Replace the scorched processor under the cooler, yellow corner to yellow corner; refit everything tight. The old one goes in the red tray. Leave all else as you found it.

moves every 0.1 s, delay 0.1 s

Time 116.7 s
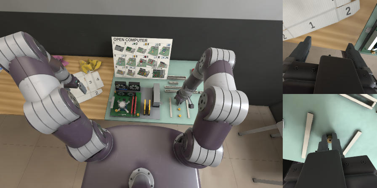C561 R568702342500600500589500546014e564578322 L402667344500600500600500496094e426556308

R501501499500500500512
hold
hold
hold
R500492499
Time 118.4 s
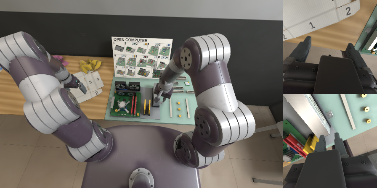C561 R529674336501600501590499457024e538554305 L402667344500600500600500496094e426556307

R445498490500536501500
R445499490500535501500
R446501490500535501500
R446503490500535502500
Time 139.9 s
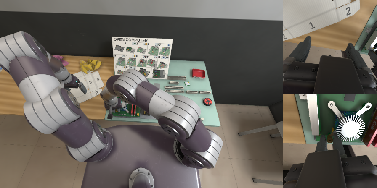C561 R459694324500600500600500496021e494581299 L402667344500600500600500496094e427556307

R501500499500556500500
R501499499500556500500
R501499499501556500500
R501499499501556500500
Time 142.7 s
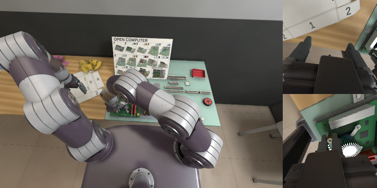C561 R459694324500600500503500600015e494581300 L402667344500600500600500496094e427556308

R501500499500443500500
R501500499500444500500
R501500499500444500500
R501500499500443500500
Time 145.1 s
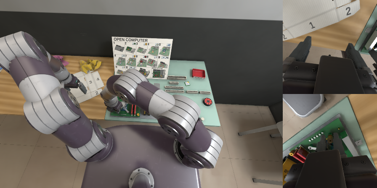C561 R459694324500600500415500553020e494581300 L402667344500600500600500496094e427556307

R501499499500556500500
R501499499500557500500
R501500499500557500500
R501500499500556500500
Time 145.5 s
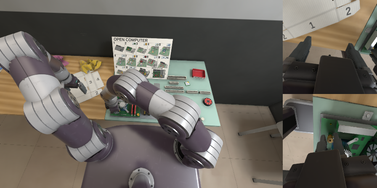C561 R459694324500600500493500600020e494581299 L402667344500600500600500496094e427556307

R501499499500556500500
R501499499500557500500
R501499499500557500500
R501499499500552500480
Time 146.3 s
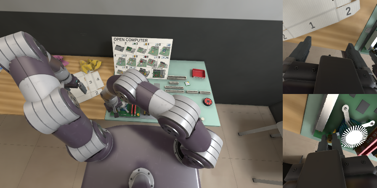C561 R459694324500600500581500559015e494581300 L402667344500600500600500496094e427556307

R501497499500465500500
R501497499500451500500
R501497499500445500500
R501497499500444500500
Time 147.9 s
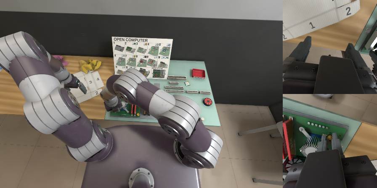C561 R459693324500600500412500452015e494580299 L402667344500600500600500496094e427556307

hold
hold
R501486499
R502472499500501500500
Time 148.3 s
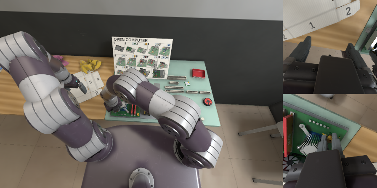C561 R459691324500600500413500450015e495579299 L402667344500600500600500496094e427556307

R509461501500504500500
R518458503500508500500
R533468507500516500500
R547482512499525499500
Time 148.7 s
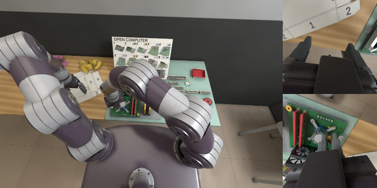C561 R464677325499600501409499458015e500569297 L402667344501600500600499496094e427556308

R554490514499529499500
R555491514500529499500
R555492513500529499500
R555493512500530499500
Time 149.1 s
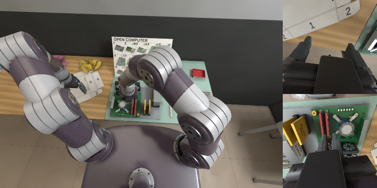C561 R489672332499600500400499503015e516558301 L402667344500600500600500496094e426556307

R556495513500530499500
R555497514500530499500
R555500514500530498500
R555501513500530498500
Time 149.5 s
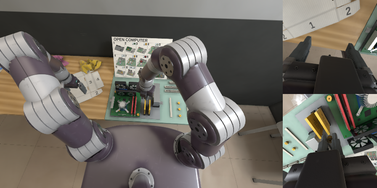C561 R509671338499600500409499540015e526555304 L402667344500600500600500496094e426556307

R555504513501530499500
R555508514501529499500
R555512513500529499500
R554515513500530499500
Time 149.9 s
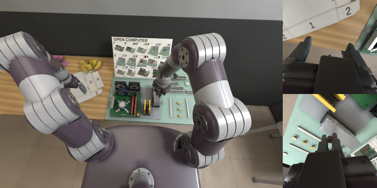C561 R535674345499600500438500578015e542557310 L402667344500600500600500496094e426556307

R552519513500530499500
R551521513500530499500
R551523512501530499500
R549525512501529498500
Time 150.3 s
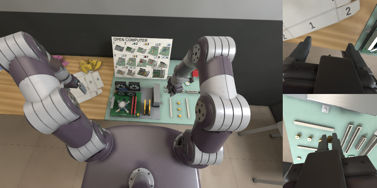C561 R554682350499600499472500596015e551562315 L402667344500600500600500496094e426556307

R540530509500523498500
R528535506500516499500
R515532503501508499500
R506526501
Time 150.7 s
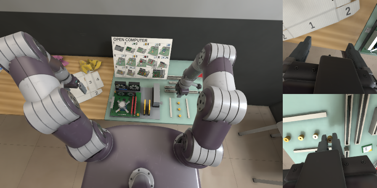C561 R568695354499600499501501600015e562574322 L401667344500600500600500496094e426556307

R501518499
R500512499
R500506498
hold
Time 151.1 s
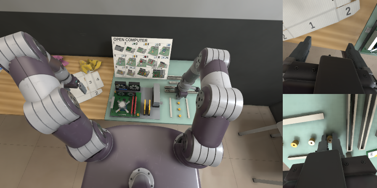C561 R569702354500600500502500600015e563581325 L402667344500600500600500496094e426556307

hold
R501501499500500500511
hold
hold
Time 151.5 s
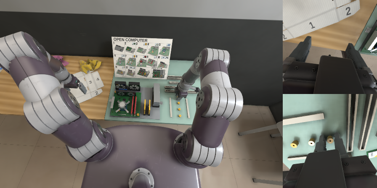C561 R569703354500600500502500600026e563581325 L402667344500600500600500496094e426556307

hold
R500492499
R500481499
R497469499500502500500
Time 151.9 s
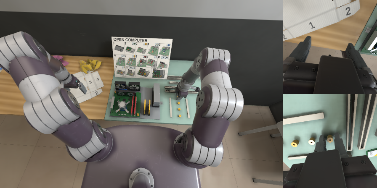C561 R569700354500600500502500600026e563581325 L401667344500600500600500496094e426556307

R491459497500504501500
R480459495500509501500
R466467491499517500500
R456475489499522500500
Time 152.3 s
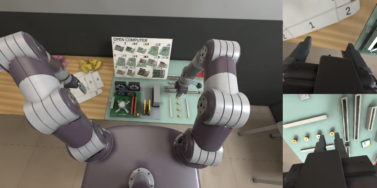C561 R563685353500600501512499599026e559568319 L401667344500600500600500496094e426556307

R452479489499524500500
R451481489499524500500
R451484488499523501500
R450487488500523501540
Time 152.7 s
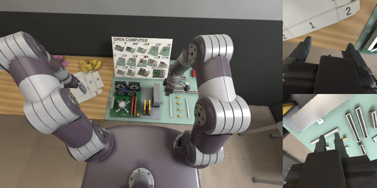C561 R540675348501600500549499587026e544558312 L402667344500600500600500496094e426556307

R449490488500524501540
R449493488500524501530
R448497488500524501500
R448499488499524501500
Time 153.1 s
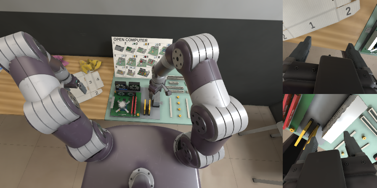C561 R521672344501600501573499569070e535556308 L402667344500600500600500496094e426556307

R448500488499523501500
R448500488500523501500
R448501488500524501500
R449504487500524501500
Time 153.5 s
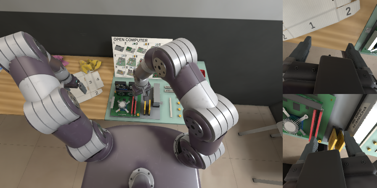C561 R498672339501600500592499540070e522558305 L402667344500600500600500496094e426556307

R449507488500523501500
R450509489500523501500
R453511489500522501500
R464513491501517501500
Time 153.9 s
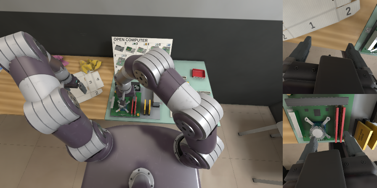C561 R477676334501600500600499507070e510564303 L402667344500600500600500496094e427556307

R480516494500509501500
R493513497
R499506499
hold
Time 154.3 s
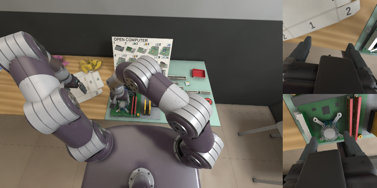C561 R469681333501600500600499495070e503571303 L402667344500600500600500496094e427556307

hold
hold
R501507499
R501515499
R501518499
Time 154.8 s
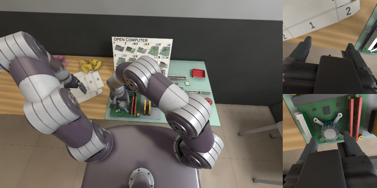C561 R469683333500600500600500495070e502572303 L402667344500600500600500496094e427556308

R501517499
R501516499
R501512499
R501507498
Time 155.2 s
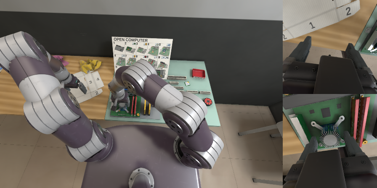C561 R469690333500600500600500495070e500577305 L402667344500600500600500496094e427556307

hold
R501499499
R501499499501501501460
R501499499501501500460
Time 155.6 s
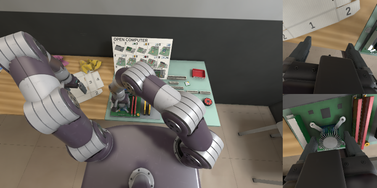C561 R469692333500600500600500495070e500579305 L402667344500600500600500496094e427556307

R501499499500500500460
R501499499500500500490
R501499499500500500490
R501499499500500500490
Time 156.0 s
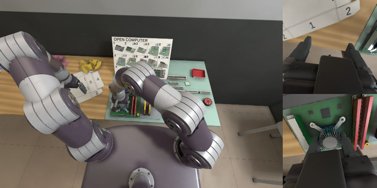C561 R469692333500600500600500494053e500578305 L402667344500600500600500496094e427556307

hold
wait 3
R501486499
R502472499
R506460500
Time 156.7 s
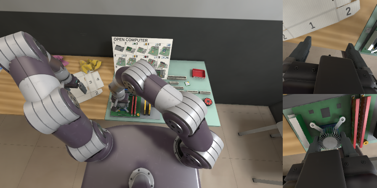C561 R469689332500600500600500494053e501577304 L402667344500600500600500496094e427556307

R515455501
R529460502
R542470504
R551479505
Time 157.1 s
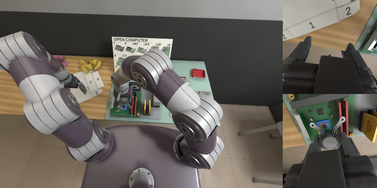C561 R478672334499600500600501494053e509563301 L402667344501600500600499496094e427556308

R554485505
R555492505
R555497505
R555499506
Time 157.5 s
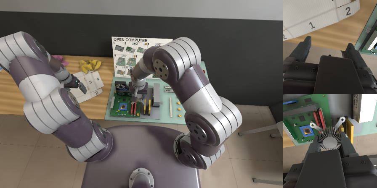C561 R503667337499600500600501494053e525554301 L402667344501600500600499496094e426556307

R556499505
R556499505
R556500505
R555503505
